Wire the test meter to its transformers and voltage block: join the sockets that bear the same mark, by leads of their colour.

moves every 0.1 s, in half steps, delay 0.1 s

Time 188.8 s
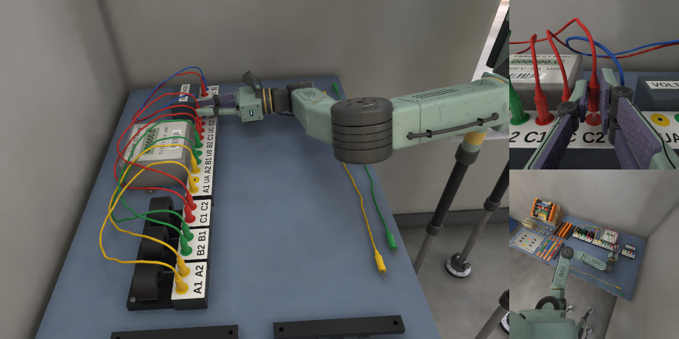C543 R460634452400507496496500600012e538594373

R499532498
R499538498
R497542499
R497544499
R497528499500500494500
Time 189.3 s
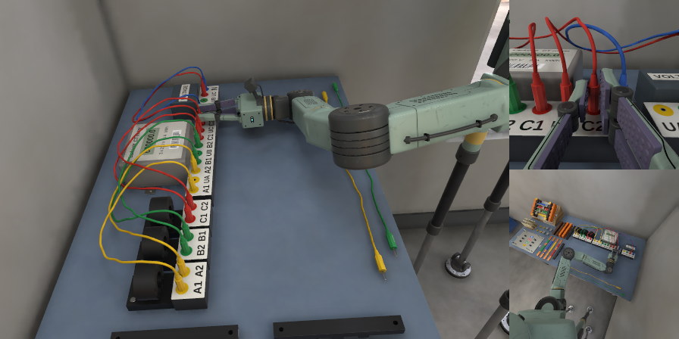C543 R460638452400503496496499600012e537598374

R497514499
R497504499
R499498498
R499496498
hold
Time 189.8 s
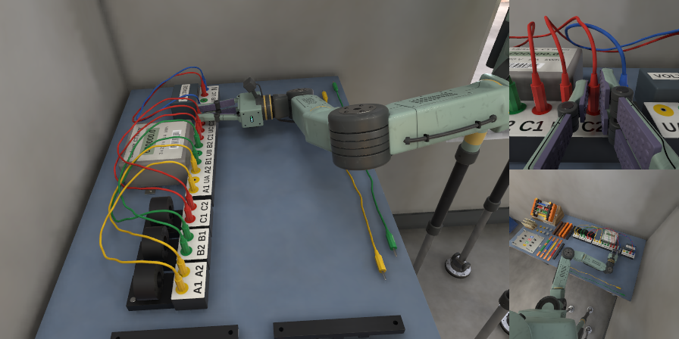C543 R460638452400506496496499600012e537598373

hold
R500496500499500498510
R500496500499500498506
hold
R500502500500500500500
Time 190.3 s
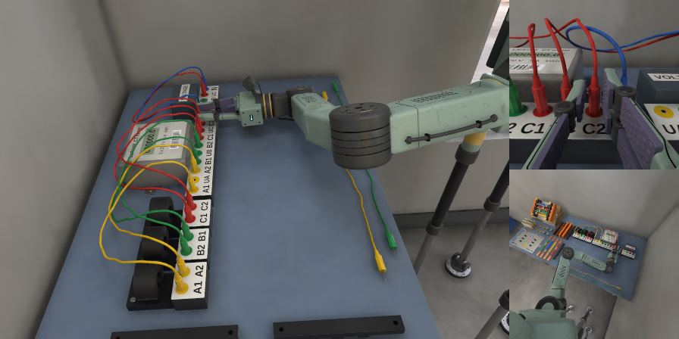C543 R460637452400507496496499600021e538597373

R508500500e499494503
R521498500
R532484502
R540462502
R535444499508500491500
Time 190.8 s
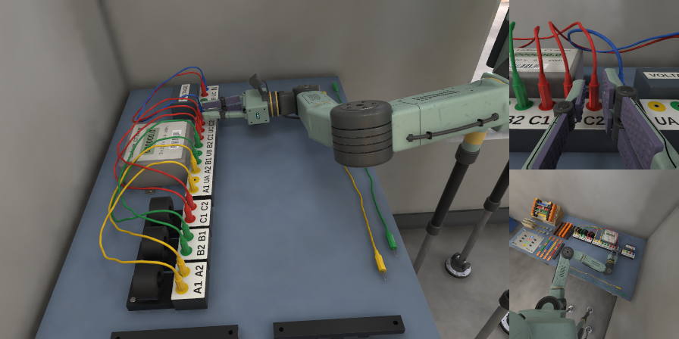C543 R465635452400507497497499600018e538596372

R524442497519504475500
R518444497527508460500
R522452504528510456500e532462448
R529460512527508454500e526466463
R538472520527506452500
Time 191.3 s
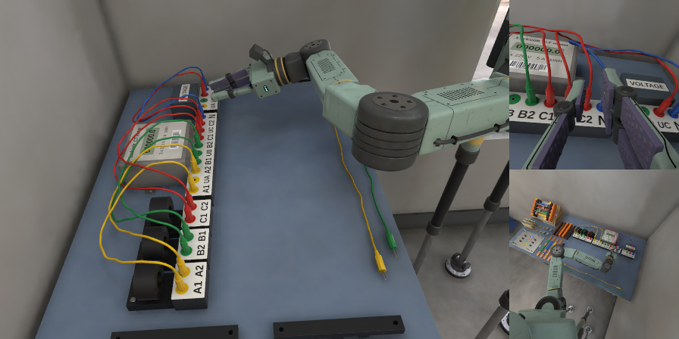C543 R472620452407535506499480598018e544587361

R546486526524502450500
R552496532524496449500
R558502536522490449500
R562506537520484452500
R569506539521478454500e479502540
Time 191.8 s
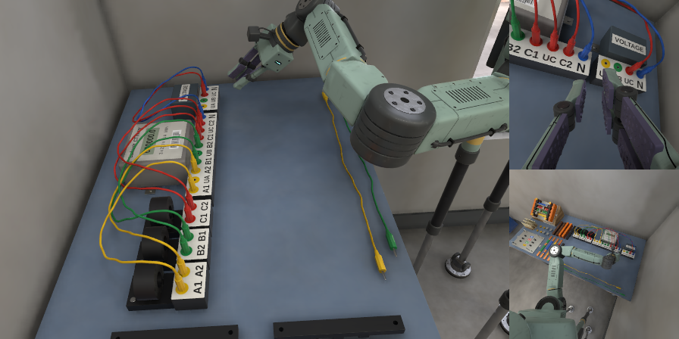C543 R486618460431571516482463591018e544584361

R573506538520472456500e478500545
R573506538517466461500e478502549
R575506537518462463500e480504548
R577506539518458465500e481504548
R579504538516458466500e483504547
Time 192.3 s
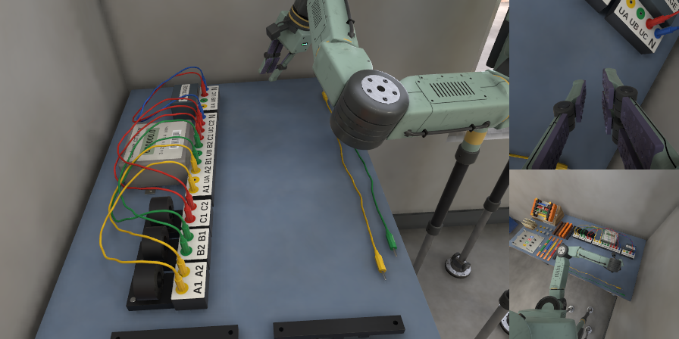C543 R506619470457589514443461572018e539585373

R582506539513456467500e485500551
R582504541511456469500e487496552
R587504544508456470500e493470550
R592508547505454469500e495466552
R585524545503454470500e493490550
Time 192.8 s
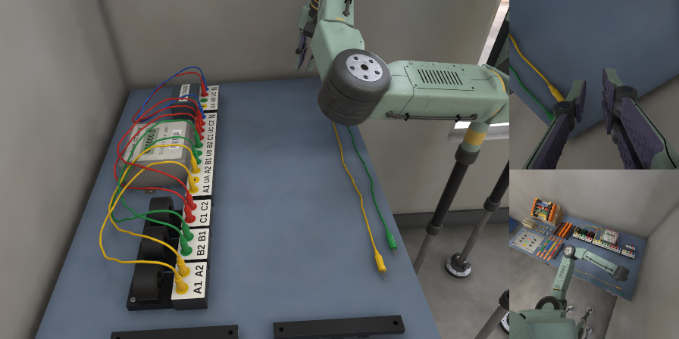C543 R529620482479597511410477537018e535583386

R570550537502456472500
R550570524499458475500
R524572511498466482500
R509566503500474487500
R502552499501484491500e496526495
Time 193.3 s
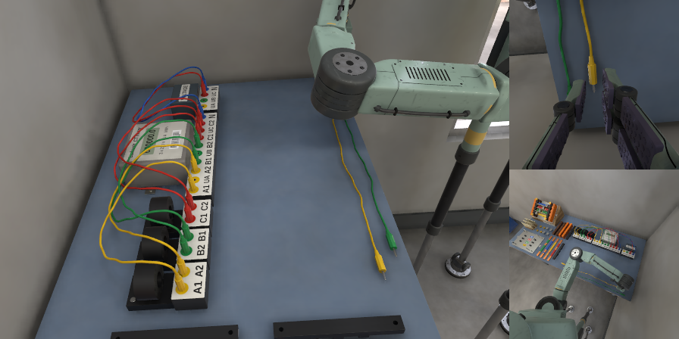C543 R543636489498600507400498499018e533589396

R502536499501492496500
hold
R500502500
hold
hold
R498520501
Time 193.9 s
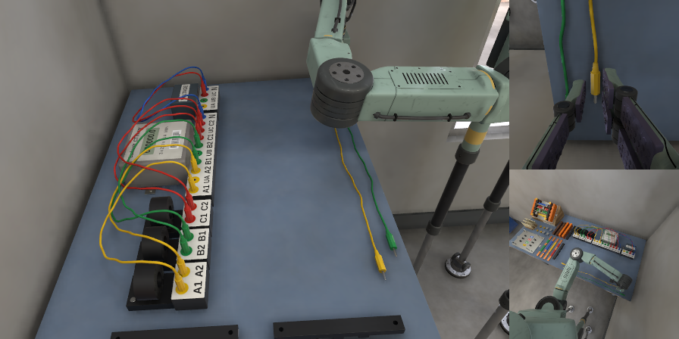C543 R543641489500600507400500496018e533591395

R496540499
R497542499
R500530500
R502516499
R500508500500500500482
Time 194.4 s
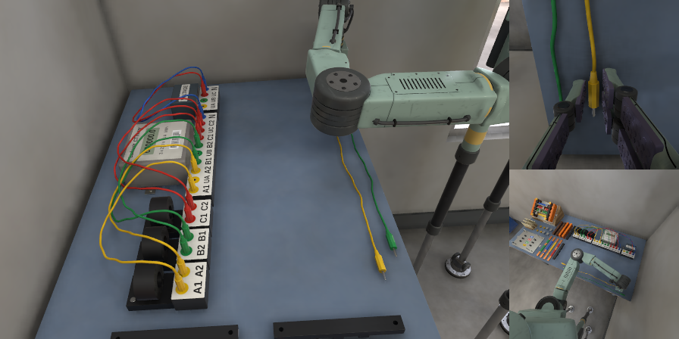C543 R543649489500600507400500496018e532596395

hold
hold
hold
hold
hold
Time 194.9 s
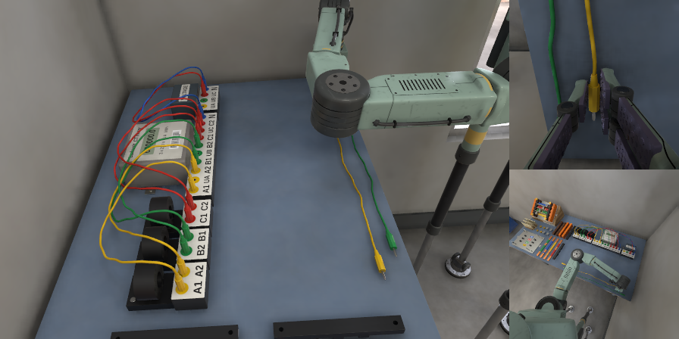C543 R543650489500600507400500496012e532596395

hold
hold
hold
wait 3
R500498500
R500480500
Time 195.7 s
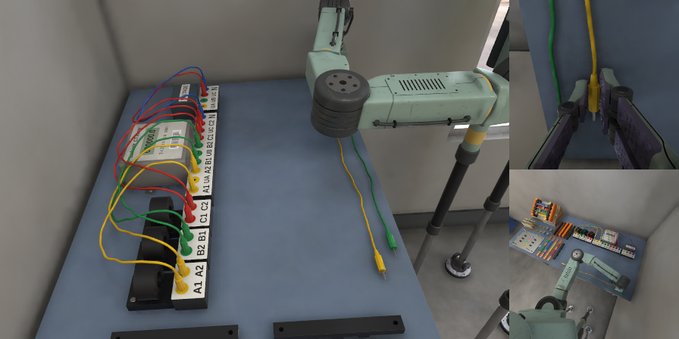C543 R543650489500600507400500496012e532596395

R500458500499502503500
R498436501492516513500e503444522
R494422502485530526500e507420536
R485416500481536533500e512416538
R474418496480536536500e515422533
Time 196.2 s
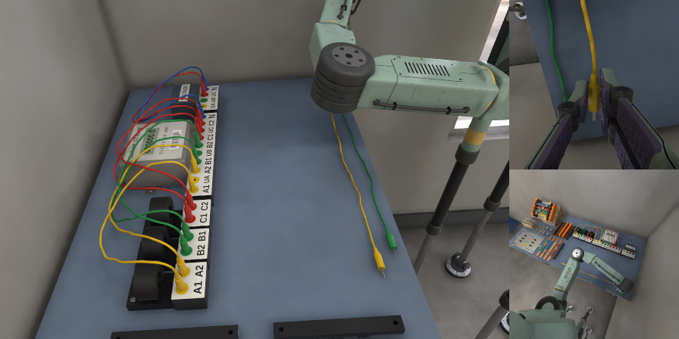C543 R542635489487599501401487511012e533586399

R450436488477536534500e517434520
R428460483475536535500
R416482480475536533500
R412490479473534534500
R411492477472532536500e511470495
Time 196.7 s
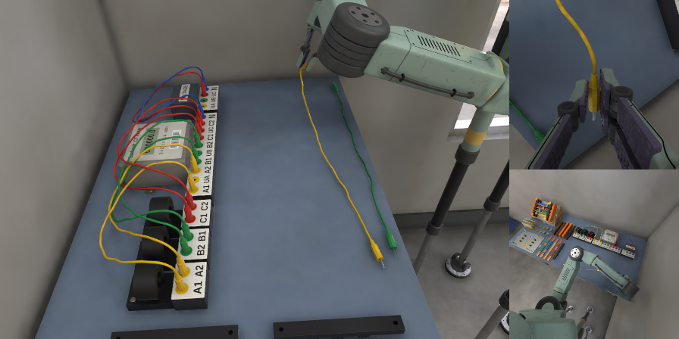C543 R525623485456589490419466548012e537571402

R411492477470532537500e512468492
R414494479469530535500e513470494
R414496479469528535500e509480495
R414496479468528537500e500504492
R414496479466528538500e495516489
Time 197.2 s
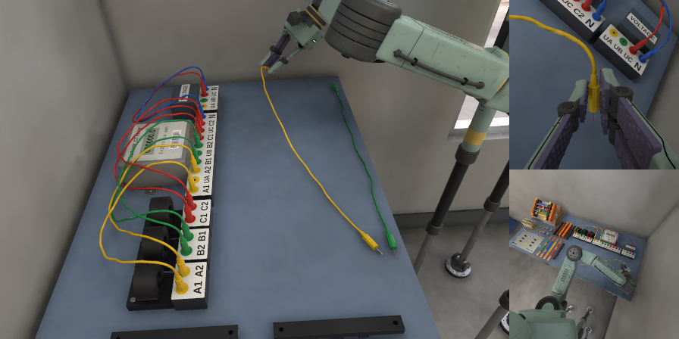C543 R502620479427566483449462577012e540564401

R416498480466526538500e491524486
R419498481467524535500e491520486
R416502480465524536500e490528482
R416502480465522536500e492526482
R414508485463524537500e490538480
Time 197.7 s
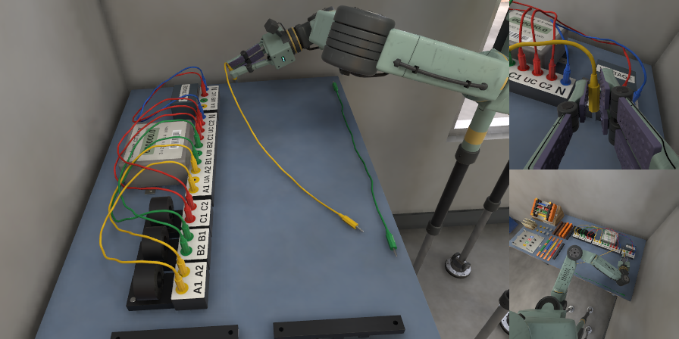C543 R479619474406532486479479595012e538569398

R415512491465522534500e490532488
R429528495474518525500
R449540499486512515500
R471548501492506507500
R490544501
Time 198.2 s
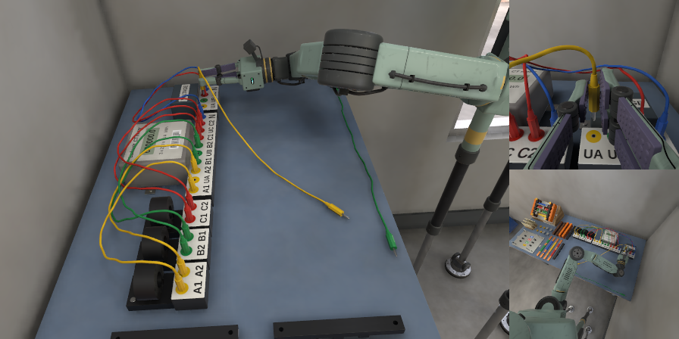C543 R460625472400507496496500600012e535577396

R498528501
R499510498502500499500
hold
hold
hold
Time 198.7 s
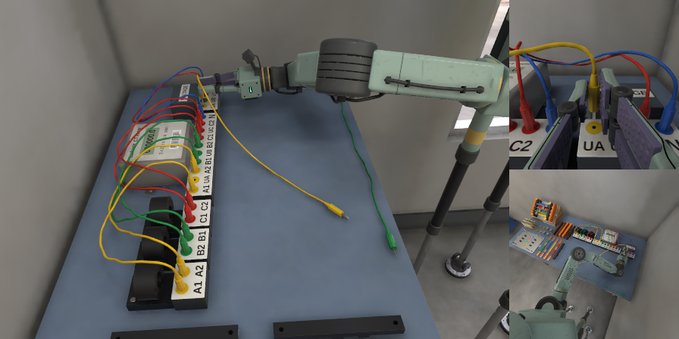C543 R460630472400507496496500600012e534581397

R498508501
R496516501
R498522501
R500524500
R500524500
R500526500
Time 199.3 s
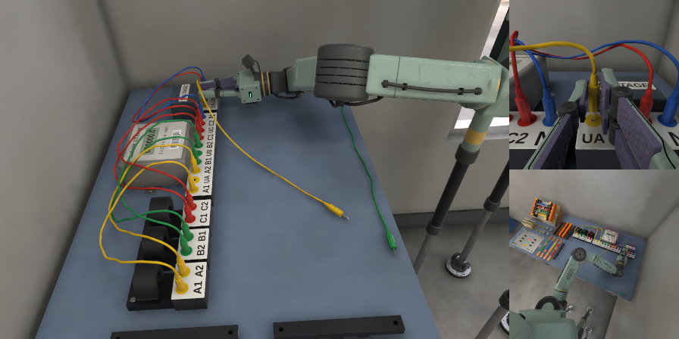C543 R459634472400507496496500600012e533584398

R500532500501500497500
R500534500e498512507
R498540501
R498540501
R498530501
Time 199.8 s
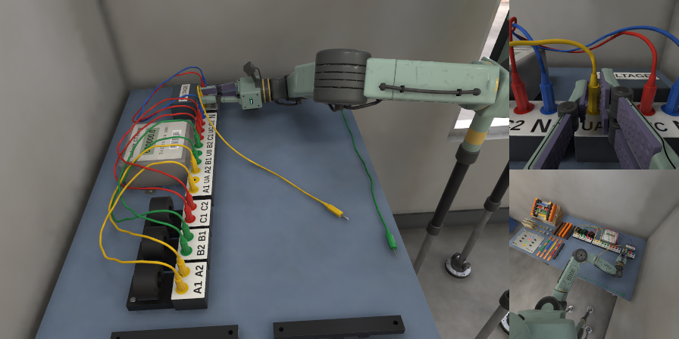C543 R460638472400504496496499600012e533587400

R498516501
R498506501
R498500501
R500498500
hold
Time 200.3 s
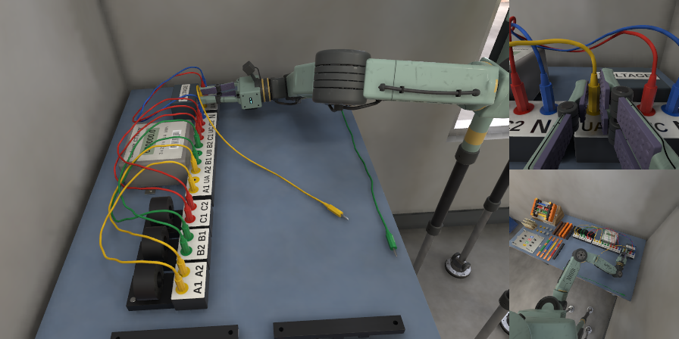C543 R459638472400507496496500600012e533586399

hold
R500498500500500500510
R500498500500500500506
hold
R500500500499500498500
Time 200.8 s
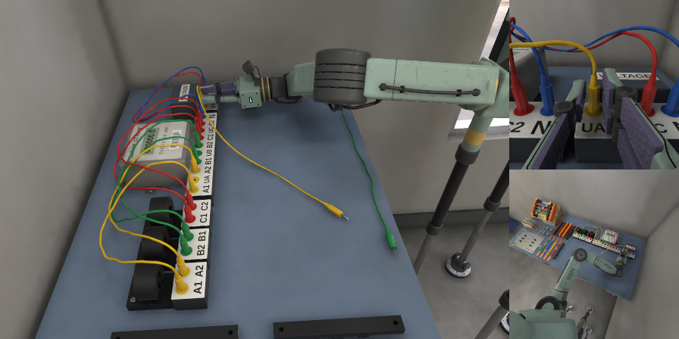C543 R459637472400507496496500600018e533586399

R506500500
R521498502
R532484502
R540462502
R535450497506510500500e512456471
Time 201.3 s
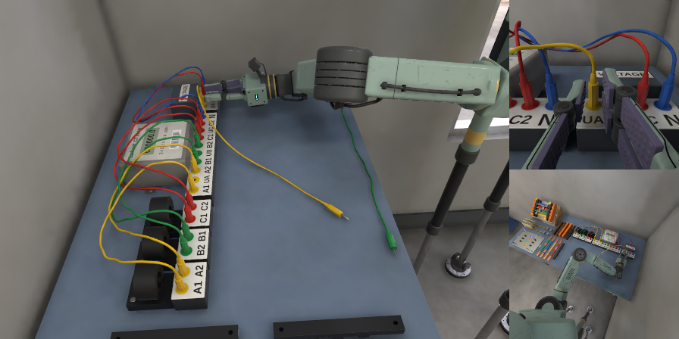C543 R466633473400508496496500600018e534583398

R525450492514528498500e521454426
R517456486522540495500e528480382
R515458481524548495500e540490362
R517462474522550495500
R521468466520552496500
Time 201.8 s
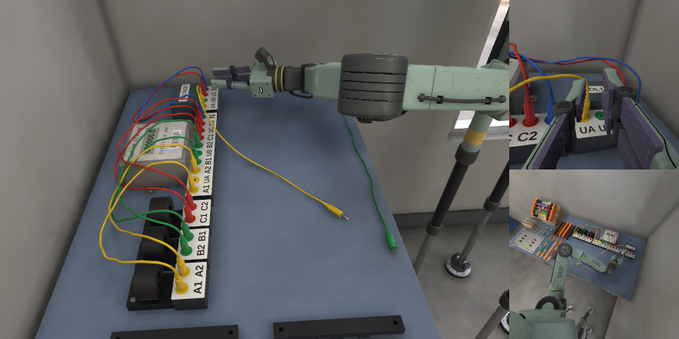C543 R471622469404509528526484595018e540577376

R526478456518554492500
R528486449515556489500
R531492444508554485500
R531498438500552479500
R531500438492548473500
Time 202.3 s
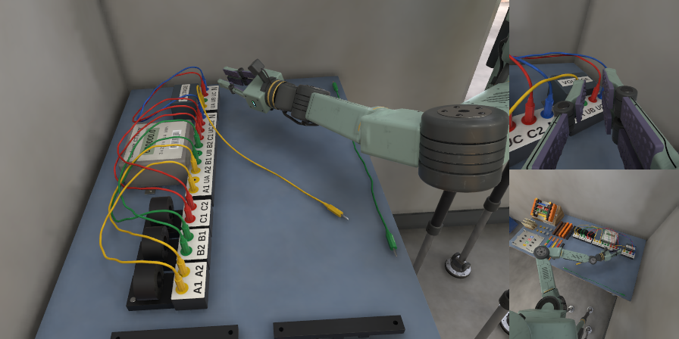C543 R478618457429513570564468570018e560579342

R531500438485544467500
R532500442479538465500
R533500444473534462500e524452497
R533500446470530463500e512442511
R536500447466530465500e501438523
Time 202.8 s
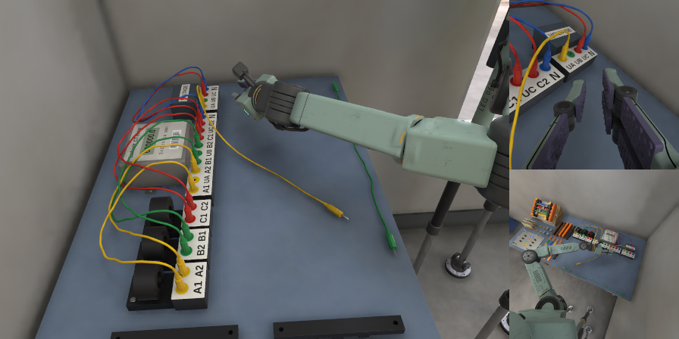C543 R487618442466543584574457552018e574577331

R540502446463530468500e494446527
R543502443461530470500e488468523
R549502434459532477500e489490512
R558502425459534483500e496504501
R569502418458532492500e508516487
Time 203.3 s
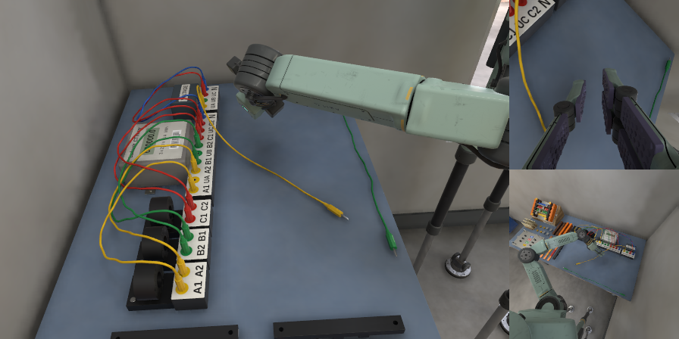C543 R499618426502574567577456547018e574567336

R576502409456530501500e527524473
R580502402456526507500e550508465
R583504397456516512500e570496463
R581506397456504512500e580498462
R575512399456492507500e582498468
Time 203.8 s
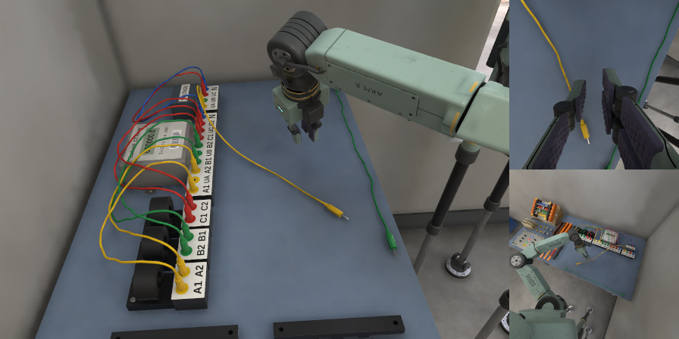C543 R522619398507596529587481545018e590569326

R560532412459484504500e561510475
R542558439465478501500e533510485
R522576464470476497500
R507576483475478495500
R498562494484482497500
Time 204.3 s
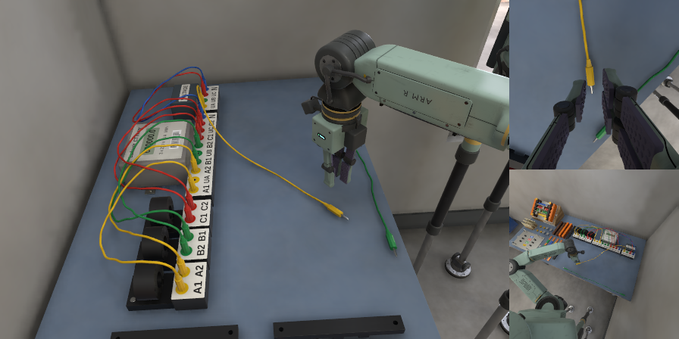C543 R532632384503600501578497562018e598570323

R499550498491488499500
R500532500496494499500
hold
hold
R500500500
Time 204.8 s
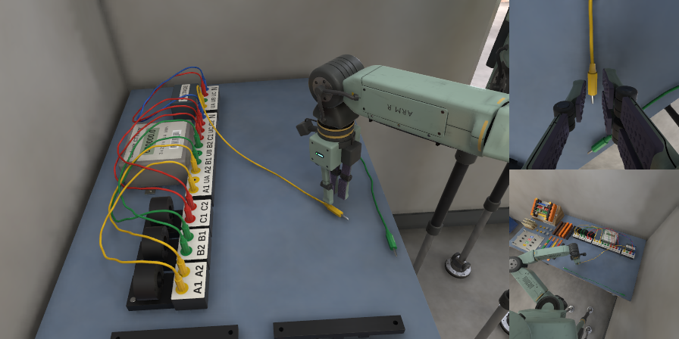C543 R532641383505600495573500568018e594570324

hold
R497512499
R497532497
R499540496500502500500
R500534500
R500522500
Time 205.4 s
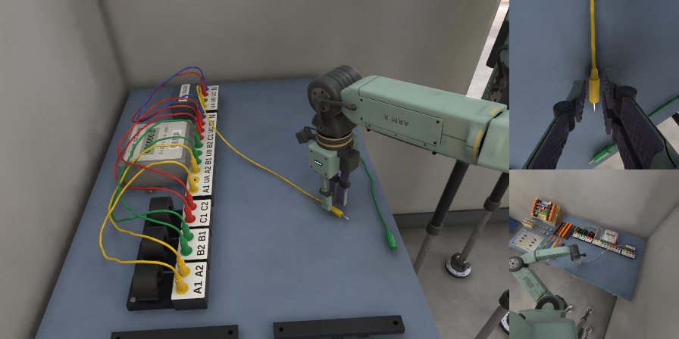C543 R532647383505600495574500568018e593572324

R500512500
R500506500498500501482
hold
hold
hold
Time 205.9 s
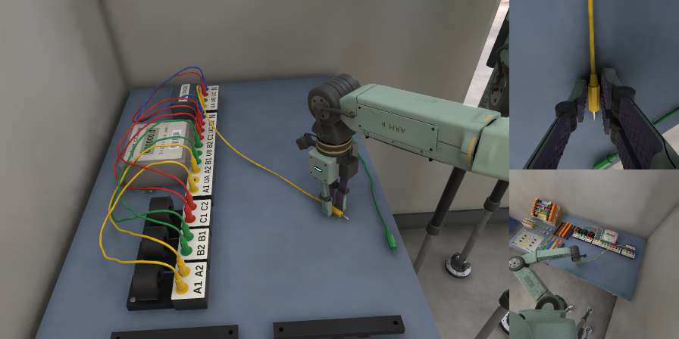C543 R532650383505600494574500567013e592574324

hold
hold
hold
hold
hold
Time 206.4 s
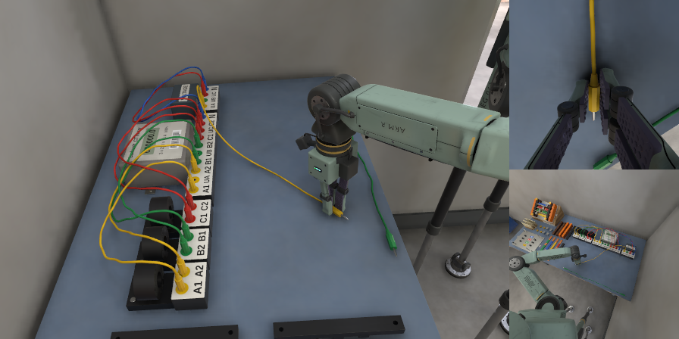C543 R532650383505600494574500567012e592574324

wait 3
R500490500
R500468500502500499500
R499444498513502496500
R497426497532504490500
R490418495548504485500
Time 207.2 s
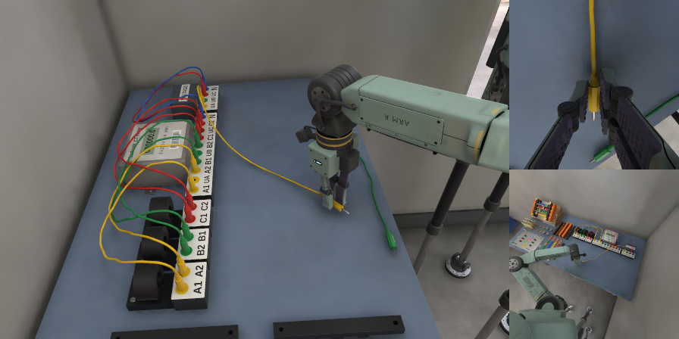C543 R532643383506600498574497567012e594572323

R479416492553502481500
R465420494555500481500
R448432495553496481500
R436444495552492479500
R427454496552488479500
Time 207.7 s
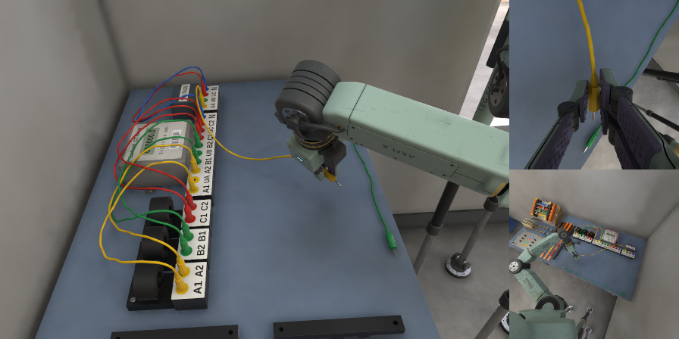C543 R524622381520588543571456556012e594583321

R423462495552484479500
R425470494550480480500
R425472494548476481500
R423472495547472481500
R427472496545468482500
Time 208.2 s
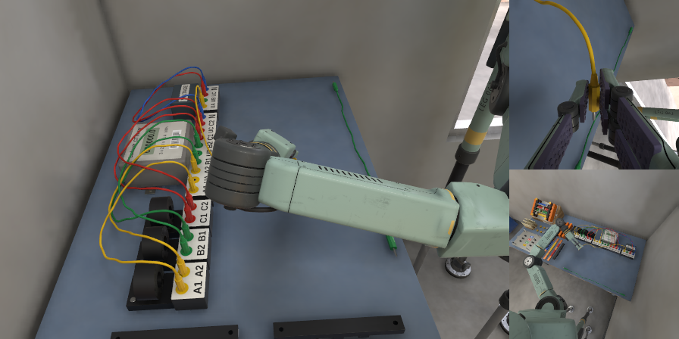C543 R504611379524553581552422536012e578596326

R429472493543466482500
R427472494541464485500
R425472494542460487500
R425472494541458489500
R425468494539456492500
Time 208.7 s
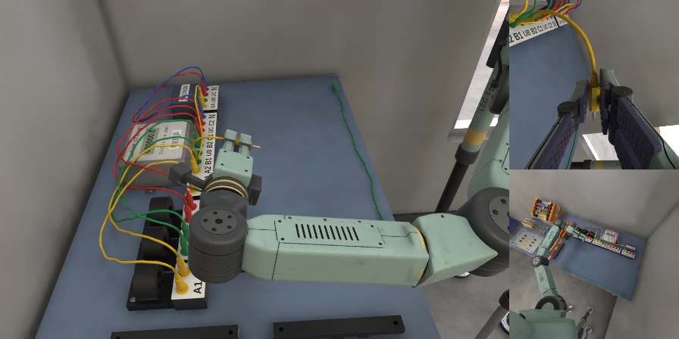C543 R484603378500515599531406514012e573607329

R421466495534454496500
R419462496532450501500e523536493
R416458499525448507500
R410456501514444512500
R423474514503444516500
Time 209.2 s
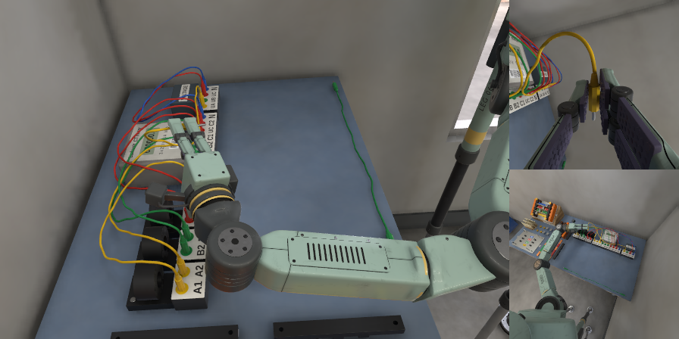C543 R461592377455484588529404498012e577618329

R449508531491448518500
R483538539478450517500
R516552537467454516500
R537554537461458514500
R540548536456464512500
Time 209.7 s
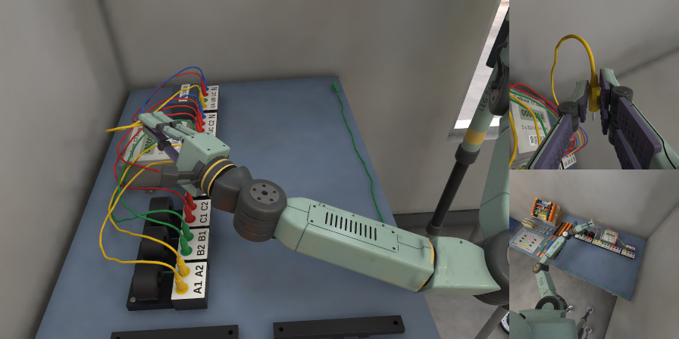C543 R453597383425485565538411524012e585624326

R535544533454466508500
R529542533454468506500
R524540528453470504500
R519538528451468503500e465324530
R513536523453468502500
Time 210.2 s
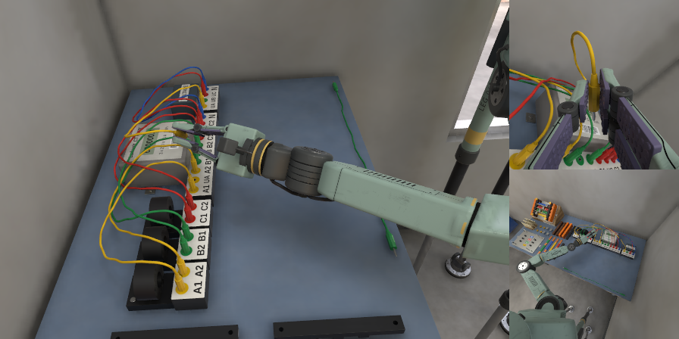C543 R462609392409501541531434569012e593593319

R506538519453470502500e444406549
R501536516449470505500e441462539
R495538516451472505500e437502532
R492540515451474505500e431518534
R493542517451474505500e428532537
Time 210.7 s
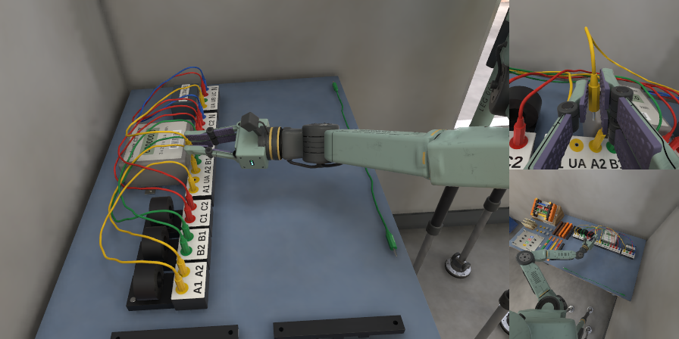C543 R463620398401509509507478597012e575574332

R495542512463480503500
R498544507482490502500
R498534501
hold
hold
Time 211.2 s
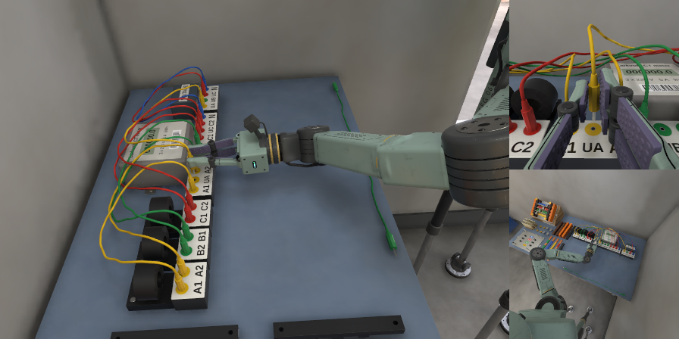C543 R463630400400507496496500600012e566581336

hold
hold
R500508500
R497516499
R497520499501500502500
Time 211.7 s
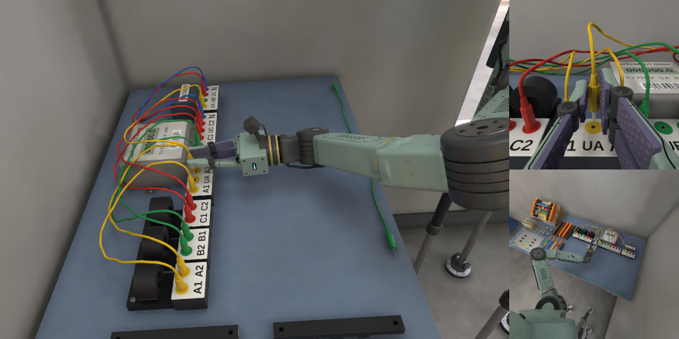C543 R463631400400507496496500600012e566582336

R500522500
R500522500
R500526500
R500532500
R500536500
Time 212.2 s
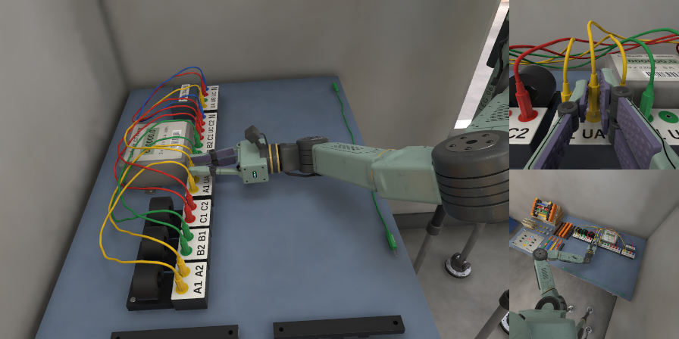C543 R462636400400505496496500600012e565587336

R498540501
R497544499
R499526498
R499512498
R500504500
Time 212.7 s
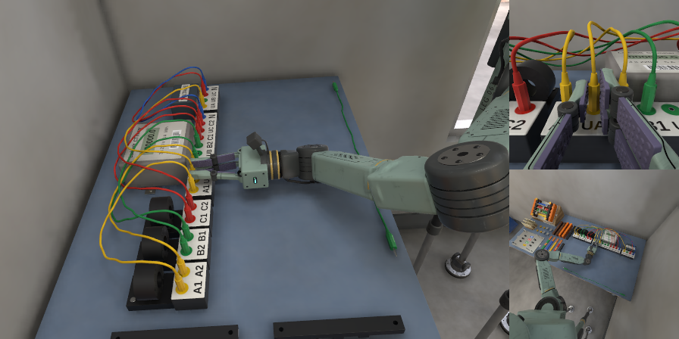C543 R462638400400502496496500600012e564591336

R500496500
Re499480504
hold
R502496499
hold
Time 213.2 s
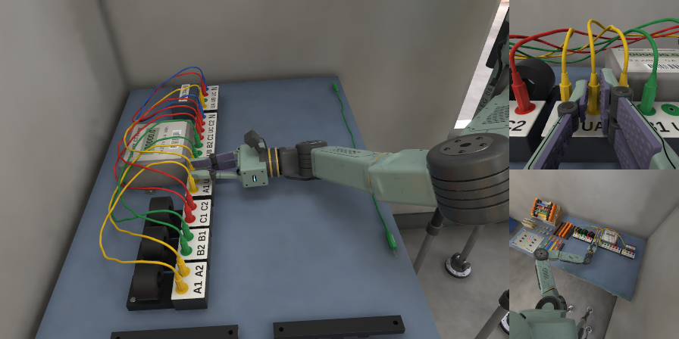C543 R462638400400506496496500600012e564587336

R500500500
hold
hold
hold
R500500500500500500510
R500500500500500500506
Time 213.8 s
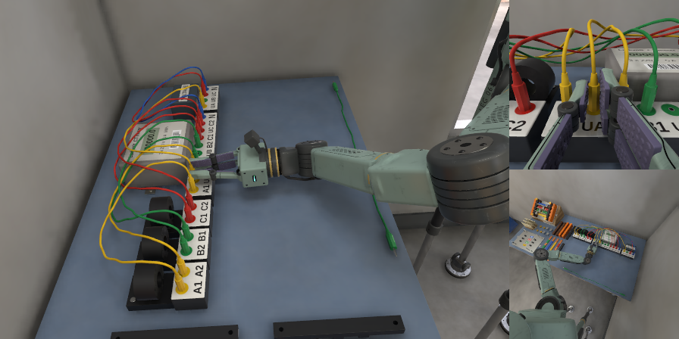C543 R462638400400506496496500600013e564587336

hold
hold
R502500499
R513496500
R525492500
R536476501
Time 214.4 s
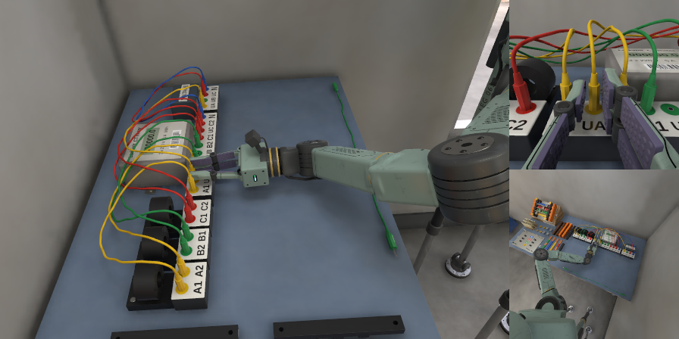C543 R463638400400506496496500600018e565587336

R540454502499498498500
R537432505509490489500
R535420512522482476500e526446496
R539430532529476466500e507458508
R549452556532474463500e476482524
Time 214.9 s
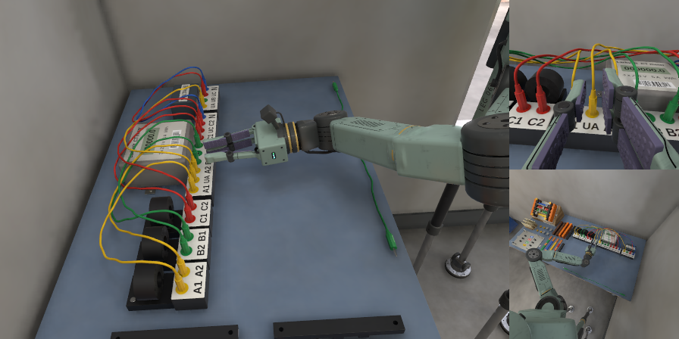C543 R473624401402515490489493599018e571577334

R557476576532474463500e447514538
R563494587532476461500e431524553
R570500596532476461500e425506569
R574502603530478463500e430490583
R575502604529480466500e435496581
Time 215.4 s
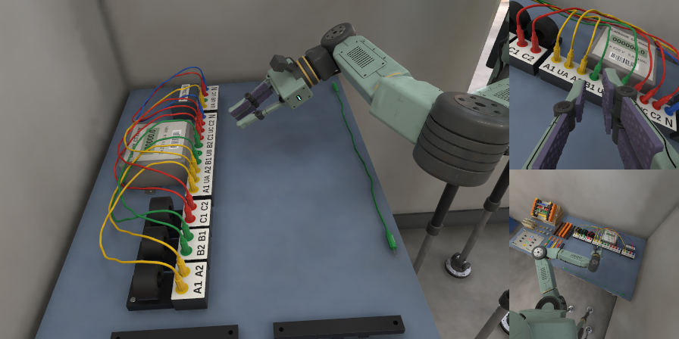C543 R489617421418553480461473588018e559576345

R576504608532482467500e443496581
R577506606534484468500e459482576
R577504606535484470500e461494571
R577504606534484468500e462508573
R577508606534482468500e466508571
